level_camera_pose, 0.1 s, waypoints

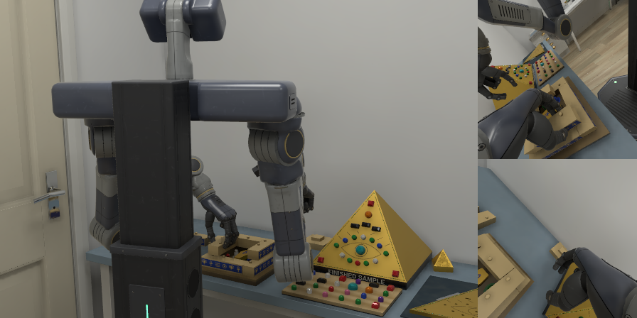R 155 492 1635, 0 100 0, 31 0 95, 42, tips 15 18 124, 24 75 125, 6 75 125, -10 41 66, -22 39 59. L -63 545 1616, 0 100 0, -85 0 53, 29, tips 15 -24 124, 23 -69 126, 6 -69 125, -10 -43 56, -22 -42 51. Base. Camera 1423, 0 18 98, 100 2 0
R539623659500600500531500595042t500500500i500500500m500500500r500500500l500500500 L484636654500600500415500553029t500500500i500500500m500500500r500500500l500500500 B500500500

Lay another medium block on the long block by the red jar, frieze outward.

Rt500499500m500501500 L484637654500600499415500552015t502475492i499512496m500513495l501500500
